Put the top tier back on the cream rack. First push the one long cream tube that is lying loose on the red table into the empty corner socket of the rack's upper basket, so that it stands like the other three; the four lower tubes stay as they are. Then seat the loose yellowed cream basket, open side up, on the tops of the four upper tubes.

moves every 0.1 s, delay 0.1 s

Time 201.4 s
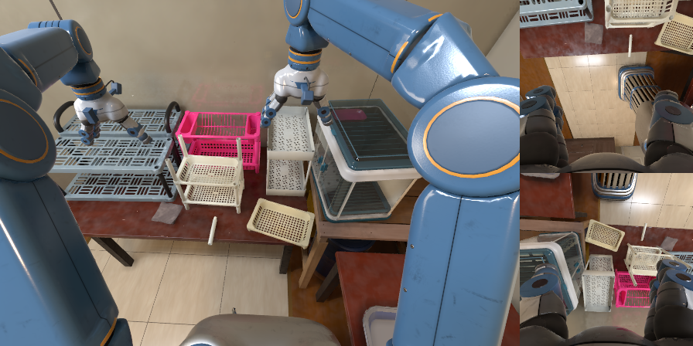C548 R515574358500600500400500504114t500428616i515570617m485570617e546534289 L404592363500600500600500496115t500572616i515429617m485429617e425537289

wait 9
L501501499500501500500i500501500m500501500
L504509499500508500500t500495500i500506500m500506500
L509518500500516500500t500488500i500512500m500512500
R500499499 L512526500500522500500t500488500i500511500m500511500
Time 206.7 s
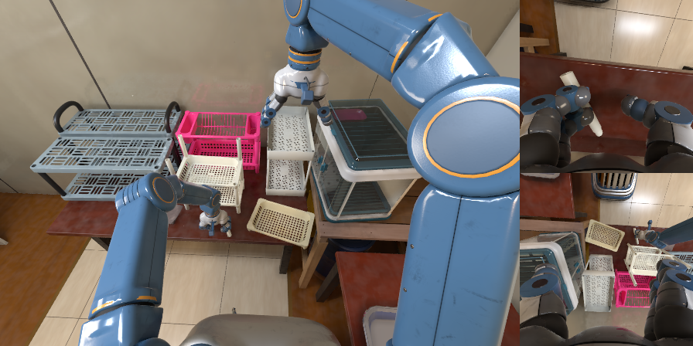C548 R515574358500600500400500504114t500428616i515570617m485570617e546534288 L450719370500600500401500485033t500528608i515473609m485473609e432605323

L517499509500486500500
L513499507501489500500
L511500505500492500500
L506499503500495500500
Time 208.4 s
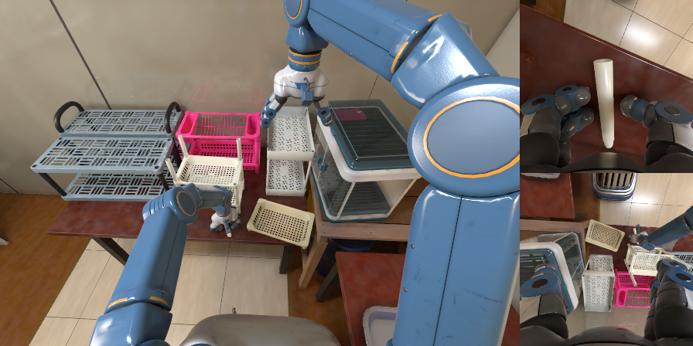C548 R515574358500600500400500504114t500428616i515570617m485570617e546534289 L457727375499600500407499463032t500528607i515473609m485473609e441618324

Li500505500m500505500
Lt500496501i500505500m500505500
Lt500496501i500505500m500505500
Lt500496501i500505500m500505500
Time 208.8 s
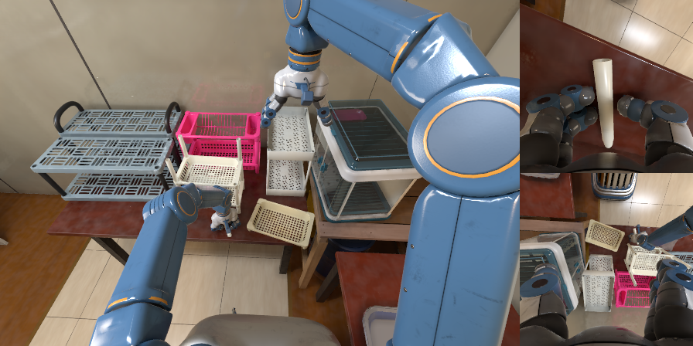C548 R515574358500600500400500504114t500428616i515570617m485570617e546534289 L457727375499600500407499463023t500524607i515478609m485478609e441618324

Lt500496501i500505500m500505500
Lt500496501i500505500m500505500
Lt500501501
Lt500497498i500504497m500504497
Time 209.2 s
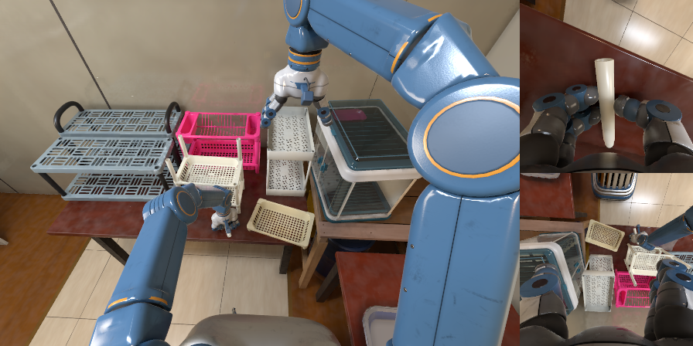C548 R515574358500600500400500504114t500428616i515570617m485570617e546534289 L457727376499600500407499463014t500519607i515483610m485483610e441618324

L501504499t500492494i500508494m500508494
Lt500488490i500510491m500510491
R500500500 L502500497t500489492i500510493m500510493
L503494492t500489493
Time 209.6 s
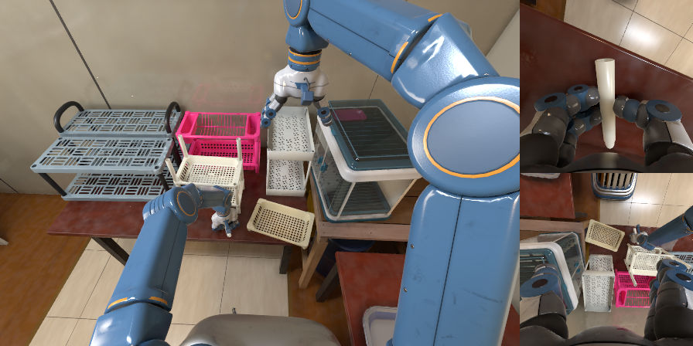C548 R515574358500600500400500504114t500428616i515570617m485570617e546534289 L458727375500600500407500463011t500518606i515485609m485485609e441618323

L505489486
L508487481m500510493
L508485481
L505482487
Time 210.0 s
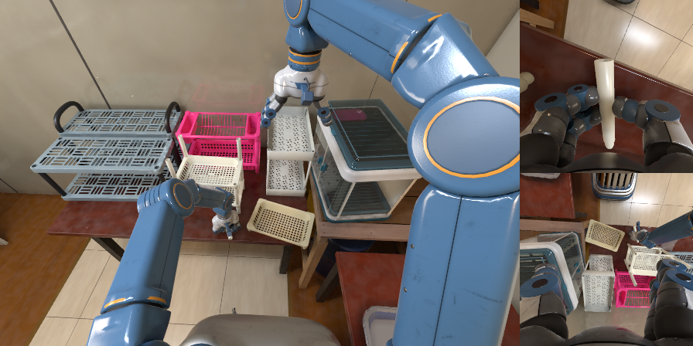C548 R515575358500600500400500504114t500428616i515570617m485570617e546534289 L460724370500600500407500463011t500517605i515484609m485484609e441609325

L503484493
L501492497
L500498499
hold
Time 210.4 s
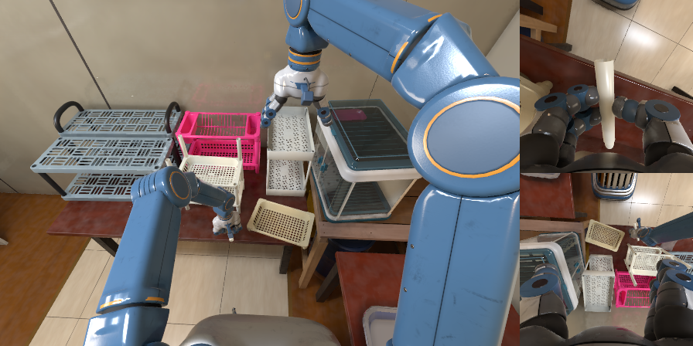C548 R515575358500600500400500504114t500428616i515570617m485570617e546534289 L461718366500600500407500463011t500517605i515484609m485484609e441601325

hold
R500505500499505503500t500504500i500495500m500495500 L500492499499496496500
R499510501498509506500t500511500i500489500m500489500 L500484498498492491500
R499513501498512507500t500511500i500489500m500489500 L499478497497490488500
R499516501497515508500t500510499i500490499m500490499 L498475496497488485500t500491494i500511492m500511492
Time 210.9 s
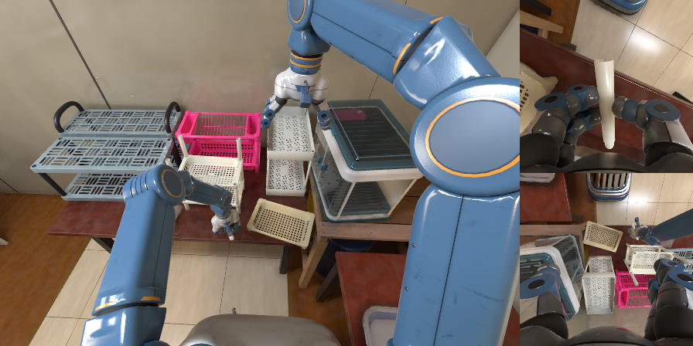C548 R515577358495600499401496511110t500433617i515565618m485565618e547535289 L461714365506600499410505457011t500517605i515484609m485484609e436599324

R499517501497516509500t500510499i500490499m500490499 L499472497497486484500
R500517501497515509500t500511500i500489500m500489500 L500471499496486483500
R500516501497515509500t500511500i500488500m500488500 L501473501496486483500
R499517502497515509500t500512500i500488500m500488500 L501475503496486483500
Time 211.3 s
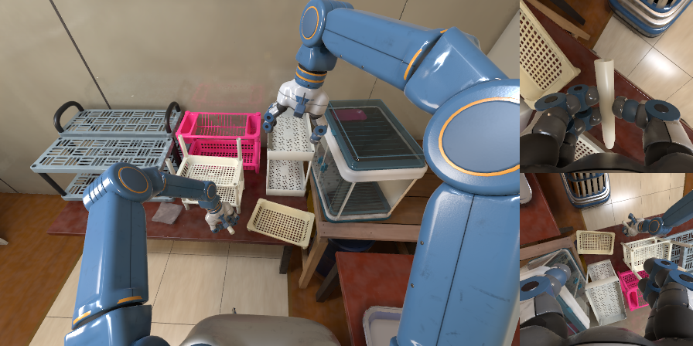C548 R515584359482598497407484534084t500446616i515553617m485553617e551535289 L461703364530595498423522440011t500517605i515484609m485484609e420594319

R499517502498515509500t500511500i500488500m500488500 L502476504496486483500
R499516501498516510500t500511500i500488500m500488500 L502476506496486483500
R499516501497516510500t500512500i500488500m500488500 L503476506496486483500
R499517501497515509500t500512500i500488500m500488500 L503476507497486483500
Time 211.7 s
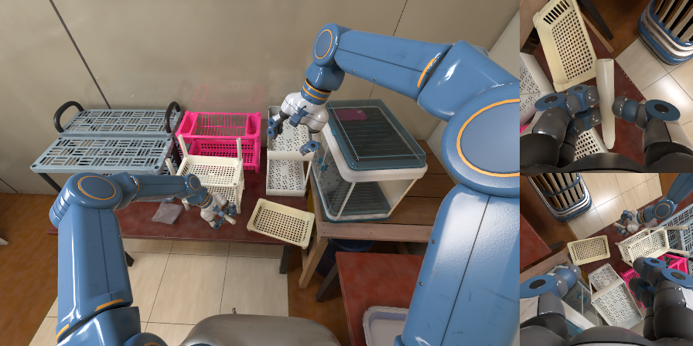C548 R514592360468595499421474556059t500458616i515540618m485540618e556535287 L462692366553585501446535424011t500517605i515484609m485484609e407596312

R499517501497515509500t500503499i500497499m500497499 L503476508497486483500
R499517501497515509500t500510497i500492498m500492498 L503477508496486484500
R499516501497515509500t500505500i500496500m500496500 L503476507496486484500
R500517502497515509500t500507498i500494499m500494499 L503476507497486483500
